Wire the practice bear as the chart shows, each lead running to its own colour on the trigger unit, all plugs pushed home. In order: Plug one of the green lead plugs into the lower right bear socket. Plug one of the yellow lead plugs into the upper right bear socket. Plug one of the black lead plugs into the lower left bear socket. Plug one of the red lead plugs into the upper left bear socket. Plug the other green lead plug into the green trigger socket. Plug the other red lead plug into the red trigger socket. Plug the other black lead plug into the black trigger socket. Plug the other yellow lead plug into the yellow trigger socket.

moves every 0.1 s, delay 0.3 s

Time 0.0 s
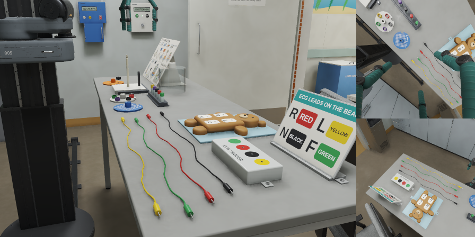C517 R457509566500600500595500532128e399420563

hold
B505500500
B517500500
B533500501
B546499501
B552499501
B553499500
B547499500
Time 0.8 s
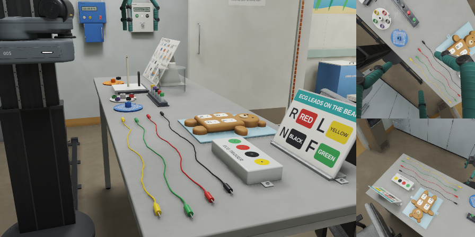C517 R460509558501600499595500532128e402420557

B535500501
B519500501
hold
hold
hold
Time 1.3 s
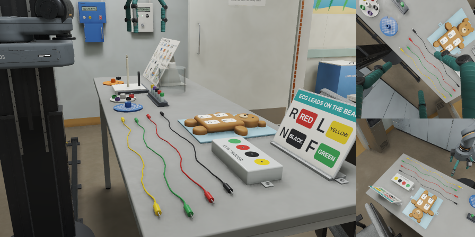C517 R468509533500600501595500533128e410420532

hold
hold
hold
hold
hold
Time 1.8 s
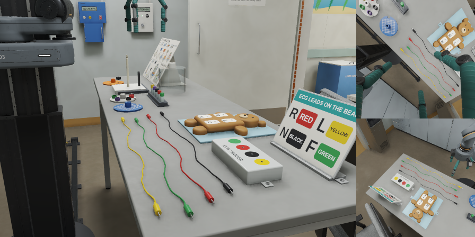C517 R467509534500600500595500533128e410420532

hold
hold
R499511499504503502460
R499522499508505505460
R499530498511507507460
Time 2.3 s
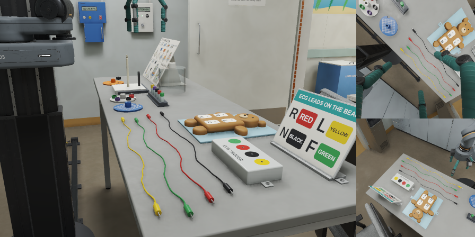C517 R467509534500600500595500533128e410420531

R499534497513508508460
R498537497514509508460
R498537498514509508460
R498536498514508508460
R498536497514508508460
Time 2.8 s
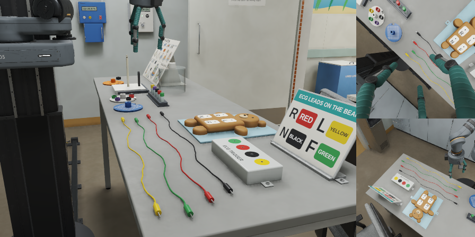C517 R467523533490598518597506522099e420424526

R498537497513509508460
R498537497513509507460
R498537497513509507466
R498538497513509508500
R499540498513509508500
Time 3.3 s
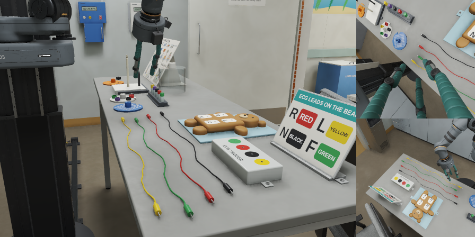C517 R465543532479587544598519510054e438436511

R499543500513509507500
R498546502513509507500
R497548504512508507500
R498543505509507505500
R499534506506505503500
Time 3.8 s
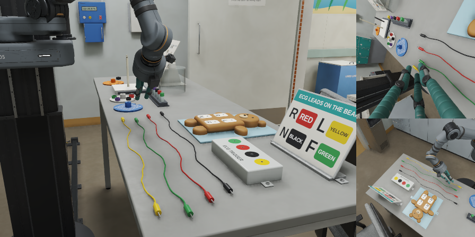C517 R464566531475569568594533501024e453461494

R499519504503503502500
hold
hold
R500500500
hold
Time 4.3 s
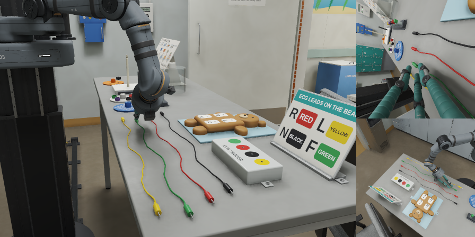C517 R463583533476557579591542498024e457488485

hold
hold
R494503509
R489507519500499500500
R487510523
R489511521500499499500
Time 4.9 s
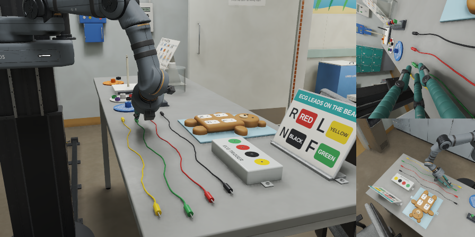C517 R463583534477557579591541497024e457488486

R493513513
R497513506
R499509502
hold
hold
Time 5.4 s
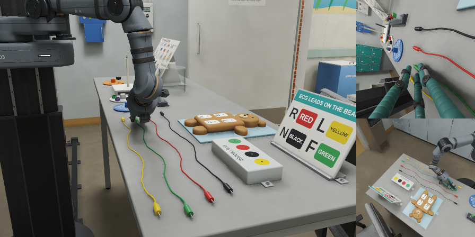C517 R457589543476557578591540498024e459490491

hold
hold
R500505502499500500490
R500504502499500500490
R500504501500500500490
R501503502500500499480
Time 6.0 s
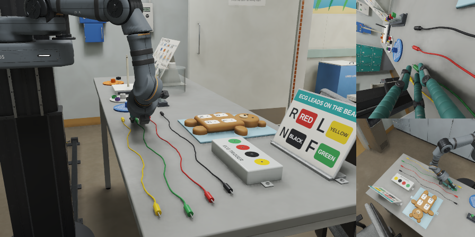C517 R457589543476557579591541498024e459491491

hold
hold
hold
hold
R505489501496499498500
